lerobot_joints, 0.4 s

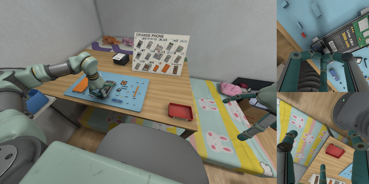R joints 113 67 -86 130 -113 130 109, 334 -307 197, 0 0 -100, 0 100 0, 142, tips 0 -82 147, 71 41 147, -71 41 147. L joints 79 68 -81 117 -130 111 13, 414 354 31, 0 0 -100, 100 1 0, 4, tips 0 6 131, 12 -5 132, -11 -4 133. Torso joints 247. Base. Camera 100 21 500, 64 17 -75, 26 -97 0
{"right_j1.pos": 112.6, "right_j2.pos": 66.9, "right_j3.pos": -85.6, "right_j4.pos": 129.8, "right_j5.pos": -113.4, "right_j6.pos": 129.6, "right_j7.pos": 109.4, "right_grip.pos": 100, "right_thumb_x.pos": 0.0, "right_thumb_y.pos": -81.8, "right_thumb_z.pos": 146.7, "right_index_x.pos": 70.7, "right_index_y.pos": 40.8, "right_index_z.pos": 146.7, "right_middle_x.pos": -70.7, "right_middle_y.pos": 40.8, "right_middle_z.pos": 146.7, "left_j1.pos": 79.4, "left_j2.pos": 67.5, "left_j3.pos": -80.9, "left_j4.pos": 116.7, "left_j5.pos": -130.3, "left_j6.pos": 111.2, "left_j7.pos": 13.3, "left_grip.pos": 3, "left_thumb_x.pos": 0.0, "left_thumb_y.pos": 5.8, "left_thumb_z.pos": 130.9, "left_index_x.pos": 11.7, "left_index_y.pos": -5.1, "left_index_z.pos": 131.9, "left_middle_x.pos": -10.8, "left_middle_y.pos": -3.7, "left_middle_z.pos": 132.5, "t1.pos": 246.8, "forward.pos": 0.0, "left.pos": 0.0, "turn_left.pos": 0.0}

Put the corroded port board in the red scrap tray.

{"right_j1.pos": 112.6, "right_j2.pos": 66.9, "right_j3.pos": -85.6, "right_j4.pos": 129.8, "right_j5.pos": -113.4, "right_j6.pos": 129.6, "right_j7.pos": 109.4, "right_grip.pos": 100, "right_thumb_x.pos": 0.0, "right_thumb_y.pos": -81.8, "right_thumb_z.pos": 146.7, "right_index_x.pos": 70.7, "right_index_y.pos": 40.8, "right_index_z.pos": 146.8, "right_middle_x.pos": -70.7, "right_middle_y.pos": 40.8, "right_middle_z.pos": 146.8, "left_j1.pos": 80.5, "left_j2.pos": 56.0, "left_j3.pos": -79.9, "left_j4.pos": 121.3, "left_j5.pos": -132.5, "left_j6.pos": 116.5, "left_j7.pos": 26.3, "left_grip.pos": 0, "left_thumb_x.pos": 0.0, "left_thumb_y.pos": 5.1, "left_thumb_z.pos": 130.5, "left_index_x.pos": 6.7, "left_index_y.pos": -4.0, "left_index_z.pos": 129.2, "left_middle_x.pos": -5.3, "left_middle_y.pos": -2.7, "left_middle_z.pos": 129.6, "t1.pos": 246.8, "forward.pos": 0.0, "left.pos": 0.0, "turn_left.pos": 0.0}
